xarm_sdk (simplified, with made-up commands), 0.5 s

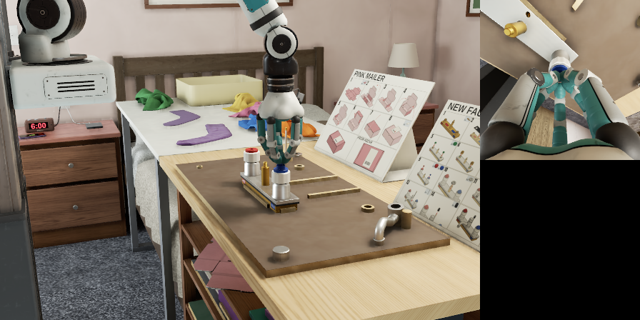R 511 -170 142, 0 0 -100, -27 -96 0, 6, tips 0 -11 147, 11 -4 146, 6 8 147, -6 9 147, -10 -4 147. Base. Camera 5 -1262 457, 34 90 -26, 93 -36 -2
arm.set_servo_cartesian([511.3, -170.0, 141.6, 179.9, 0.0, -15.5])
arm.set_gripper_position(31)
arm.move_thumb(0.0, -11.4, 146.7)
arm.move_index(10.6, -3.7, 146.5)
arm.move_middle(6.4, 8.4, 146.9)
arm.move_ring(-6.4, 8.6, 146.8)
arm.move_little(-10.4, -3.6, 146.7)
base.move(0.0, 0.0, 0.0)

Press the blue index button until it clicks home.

arm.set_servo_cartesian([509.7, -169.7, 129.1, 179.9, -0.1, -15.5])
arm.set_gripper_position(27)
arm.move_thumb(0.0, -9.5, 147.0)
arm.move_index(9.7, -3.3, 146.7)
arm.move_middle(6.7, 8.4, 147.0)
arm.move_ring(-5.8, 7.8, 147.2)
arm.move_little(-9.6, -3.3, 147.0)
